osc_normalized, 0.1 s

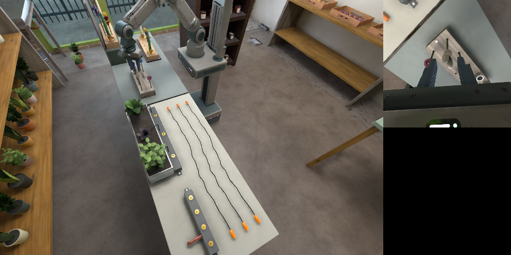R 603 208 239, 0 -1 -100, 78 -62 1, 36. Base. Camera 712 1116 873, -28 -48 -83, -88 47 4

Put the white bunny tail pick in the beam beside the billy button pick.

[-0.001, 0.000, -0.028, 0.000, 0.000, 0.000, 0.35, 0.000, 0.000, 0.000]
